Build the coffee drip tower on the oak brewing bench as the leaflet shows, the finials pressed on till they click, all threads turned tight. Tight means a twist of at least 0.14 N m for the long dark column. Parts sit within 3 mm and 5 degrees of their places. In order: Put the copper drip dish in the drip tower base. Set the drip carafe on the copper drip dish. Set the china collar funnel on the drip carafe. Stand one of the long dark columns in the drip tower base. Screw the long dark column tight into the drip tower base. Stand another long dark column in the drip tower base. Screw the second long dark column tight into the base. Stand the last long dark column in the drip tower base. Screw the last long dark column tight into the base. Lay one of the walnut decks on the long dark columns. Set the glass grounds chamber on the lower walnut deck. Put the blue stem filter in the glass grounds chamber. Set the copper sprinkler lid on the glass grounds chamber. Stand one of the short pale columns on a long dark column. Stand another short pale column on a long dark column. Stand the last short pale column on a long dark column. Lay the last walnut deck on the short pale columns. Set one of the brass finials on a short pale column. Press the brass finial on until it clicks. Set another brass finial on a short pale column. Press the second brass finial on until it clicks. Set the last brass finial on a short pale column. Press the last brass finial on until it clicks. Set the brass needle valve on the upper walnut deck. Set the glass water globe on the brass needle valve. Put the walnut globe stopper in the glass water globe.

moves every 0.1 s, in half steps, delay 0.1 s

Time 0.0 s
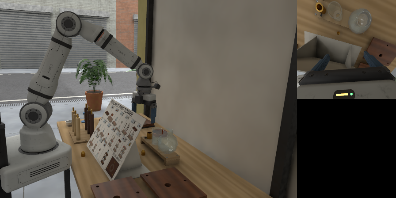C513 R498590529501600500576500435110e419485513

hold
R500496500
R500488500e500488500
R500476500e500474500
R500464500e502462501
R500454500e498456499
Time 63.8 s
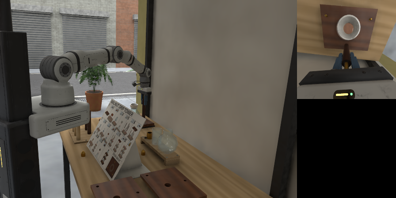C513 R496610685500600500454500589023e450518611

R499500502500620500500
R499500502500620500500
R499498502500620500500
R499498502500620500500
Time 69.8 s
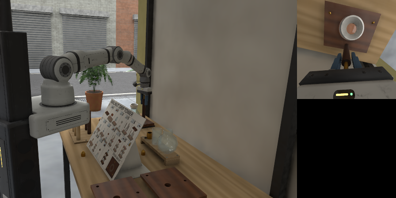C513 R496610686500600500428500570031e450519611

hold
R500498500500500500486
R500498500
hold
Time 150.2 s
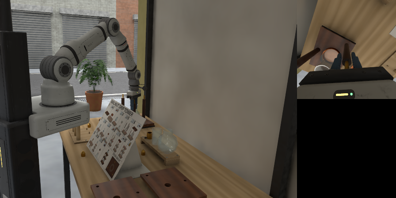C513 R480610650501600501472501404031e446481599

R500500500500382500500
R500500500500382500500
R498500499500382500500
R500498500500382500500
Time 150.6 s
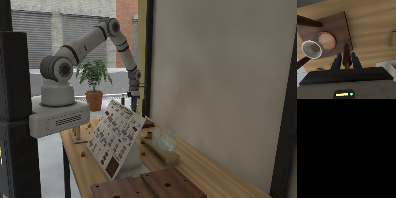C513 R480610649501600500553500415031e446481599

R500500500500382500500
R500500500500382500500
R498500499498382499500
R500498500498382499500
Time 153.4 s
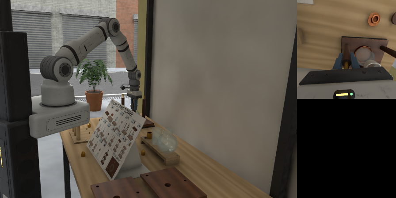C513 R480610649501600500455500589023e446481598

R496498502500620500500
R496498502500620500500
R496498502500620500500
R496498502501620498500
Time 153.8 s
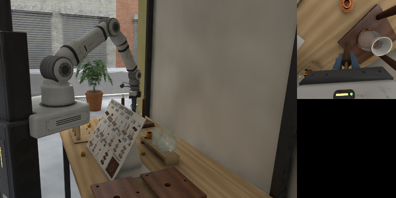C513 R480610649500600500526500597023e446481598

R496498502501620498500
R496498502500620500500
R496498502500620500500
R496498502500620500500
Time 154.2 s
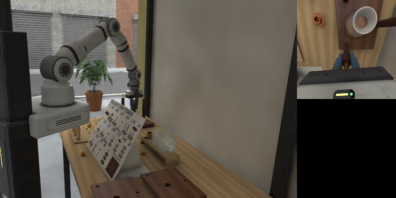C513 R480610649501600500589499545023e446481599

R498498503500620500500
R498498503501620498500
R498498503501620498500
R498498503501620498500
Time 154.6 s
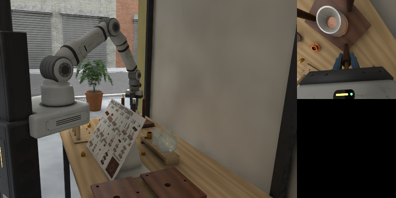C513 R480610649501600500593499464023e446481599

R498498503501620498500
R498498503501620498500
R498498503501618498500
R498498503501618498500
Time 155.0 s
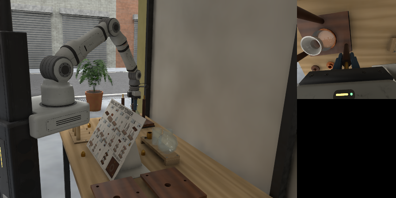C513 R480610649500600500526500403023e446481599

R498498503501620498500
R498498503501620498500
R496498502500620500500
R496498502500620500500
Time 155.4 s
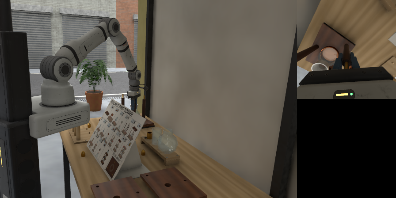C513 R480610649501600500455500411023e446481599

R496498502500620500500
R499496502500620500500
R497496501501620498500
R497496501501620498500
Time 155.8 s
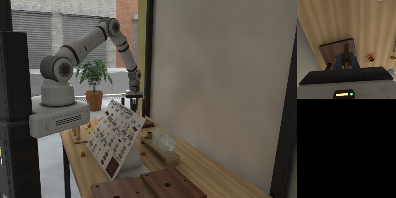C513 R480610649500600500403500474023e446481599

R498496503500612500510
R498496503500574500508
hold
R498498499
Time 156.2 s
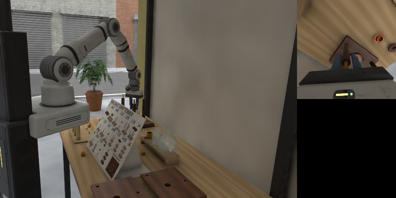C513 R480610650500600500407500537031e446481599

R499500497500494500500
R501500498500456500500
R500500500500412500500
R500500500500388500500
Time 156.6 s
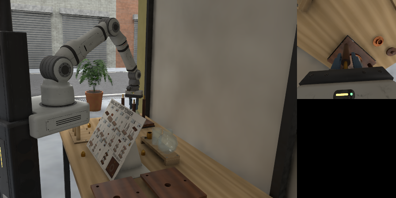C513 R480610649500600500402500517031e446481599

R500500500500384500500
R500500500500382500500
R500500500500382500500
R500500500500384500500
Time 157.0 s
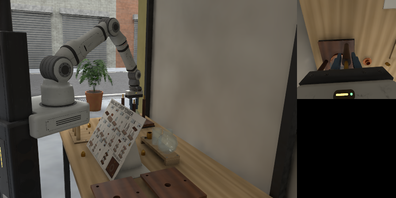C513 R480610649501600500427501431031e446481599

R500498500500384500500
R500498500499384502500
R498498499499382502500
R500500500500382500500
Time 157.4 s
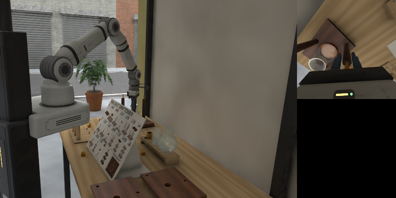C513 R480610649500600500490500400031e446481599

R500500500500390500500
R500500500500430500500
R500500500500472500500
hold
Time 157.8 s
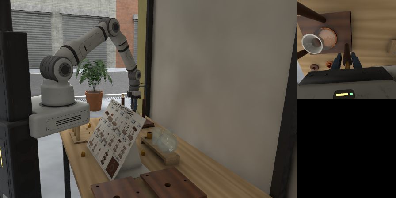C513 R480610650500600500551500414031e446481599

hold
R498498499500500500482
hold
R500500500
hold
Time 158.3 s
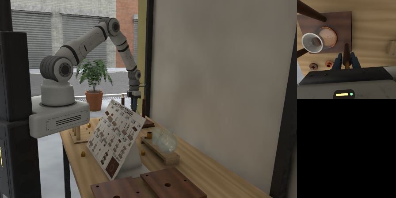C513 R480610649500600500551500414024e446481598

R499500502500508500500
R499500502500544500500
R499500502500582500500
R499500502500604500500
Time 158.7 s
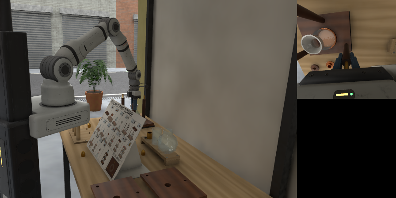C513 R480610649500600500534500406023e446481598

R499500502500610500500
R499500502500610500500
R499500502500608500500
R499500502500608500500
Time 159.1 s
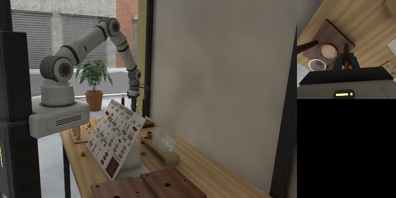C513 R480610649500600500459500409023e446481598

R499500502500608500500
R499500502500598500500
R499500502500584500500
R497500501500570500500
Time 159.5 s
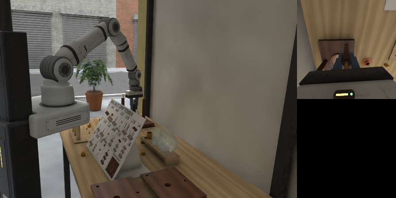C513 R480610649500600500409501458023e446481598

R497500501500560500500
R497500501500548500500
R498500499500538500500
R498500499500524500500
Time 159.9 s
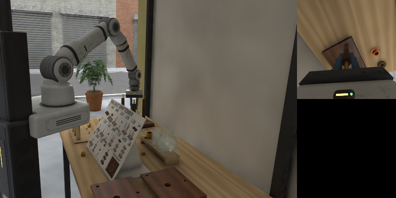C513 R480610649500600501400501493023e446481599

hold
hold
R497500498500500500517
hold
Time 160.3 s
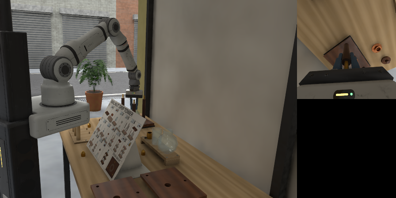C513 R480610650501600501400501503023e446481598

hold
R498498499
hold
hold
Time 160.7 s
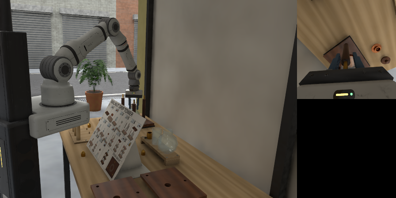C513 R480610649501600501400500503040e446481598

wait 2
R500482500
R500458500
R500426500
R500404496
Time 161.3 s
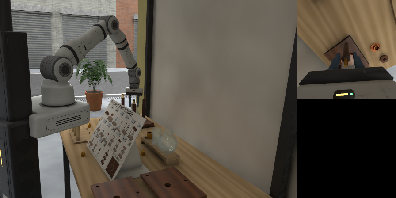C513 R480602649501600501400501503040e444476596

R504392486
R510394469
R519420439498496499500
R529452412497494501540
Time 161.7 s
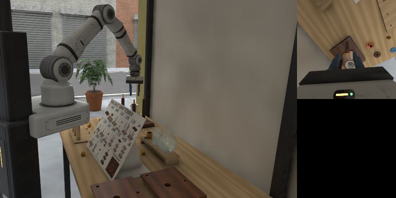C513 R482582643501600501400501502040e440463585

R533488393499494502540
R535508390500494500540
R535518390500492500540
R535518390500492500540
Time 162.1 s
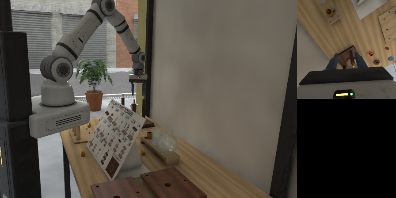C513 R489582621501600501400501497061e443456574

R536520388500492500539
R535520387498492499500
R534518389497490501500
R534518389497490501500
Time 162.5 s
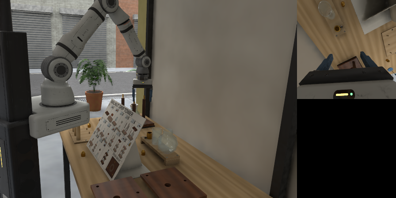C513 R496586598501600501400501491097e449454564

R536520388500490500500
R535520390500490500500
R534518389500492500500
R534518389498492499500
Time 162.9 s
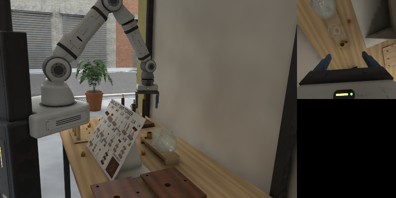C513 R502589578500600501401500485100e454454556

R535518390498490499500
R535520390498490499500
R535520390498490499500
R536518388498490499500
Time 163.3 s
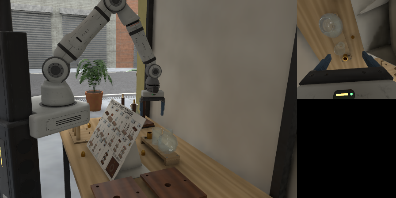C513 R509593555501600501402501478100e460456544

R536518388500490500500
R536518388500490500500
R535520390497490501500
R535520390497490501500
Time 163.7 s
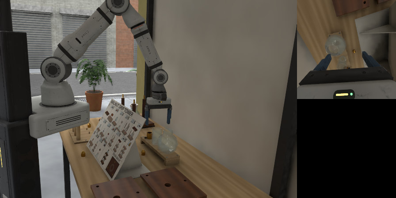C513 R518598529500600500405500470100e468460528

R533532393498492499500
R534542396500492500500
R533552401500492500500
R532556402498494499500
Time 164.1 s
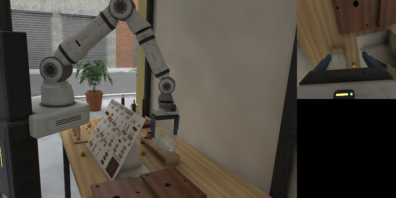C513 R525606508500600500407500464100e475469515

R530558403498494499500
R530558403498494499500
R532558402498494499500
R531558404498494499500
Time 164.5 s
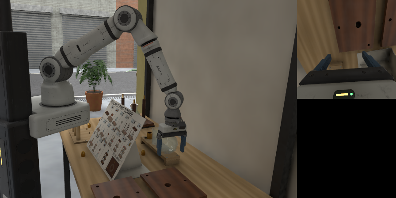C513 R530616490500600500408500461100e480478505

R528558414500494500500
R523558429500496500500
R517550454
R508538476
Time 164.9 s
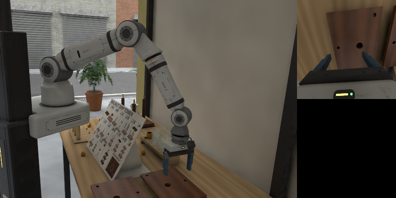C513 R536629473500600500409500457100e485496493

R504520490
hold
hold
hold
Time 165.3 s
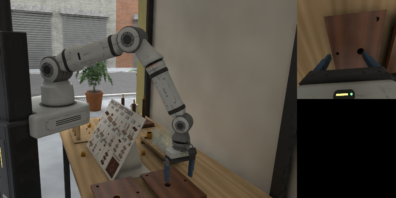C513 R536632471500600500409500458100e485498492

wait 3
R500502500
R502506501500498500500
R504508500
R504508500
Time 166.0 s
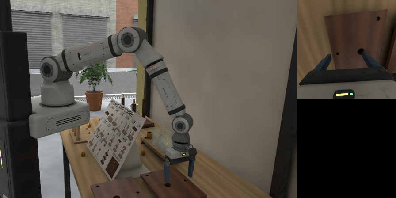C513 R537633472500600500410500457100e486499492

R504510500
R503510499
R503510499
R500510500
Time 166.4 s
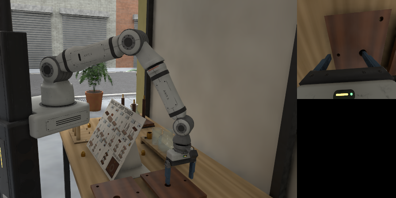C513 R537635472500600500410500457100e487501492

R500510500
R500510500
R500510500
R500510500
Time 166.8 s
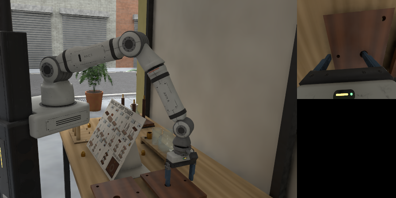C513 R537637472500600500410500457100e487503491

R500510500
R500510500
R500508500
hold
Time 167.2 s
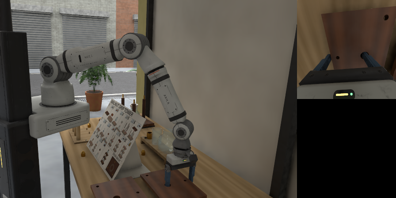C513 R537639472500600500410500457100e487504491

hold
hold
R500500500500500500484
hold
hold
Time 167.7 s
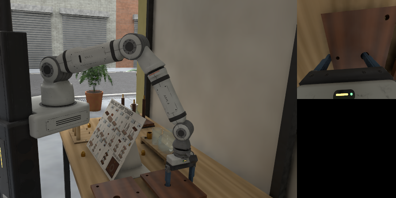C513 R537639472500600500410500457094e488505491

hold
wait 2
R500480500
R500458500
R500422500
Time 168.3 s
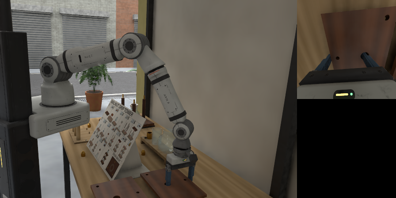C513 R537637472500600500410500457094e487504491

R498398499
R500382500
R500380500
R500380500
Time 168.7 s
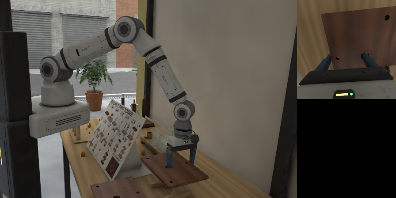C513 R537614472500600500410500457094e480485494

R500380500
R500380500
R501380503
R497386517
